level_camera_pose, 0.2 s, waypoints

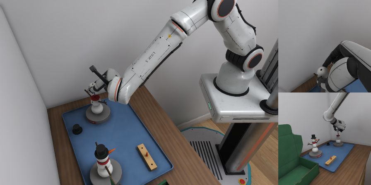R -203 598 704, -71 64 27, 36 1 93, 21, tips 21 37 176, 21 95 178, 9 64 89, -14 61 80, -31 60 72. Base. Camera 814, 1 67 74, 100 -1 0
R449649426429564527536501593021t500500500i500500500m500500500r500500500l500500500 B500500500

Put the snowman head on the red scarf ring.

R449653426429564527536501593005t501514497i502486497l501499501
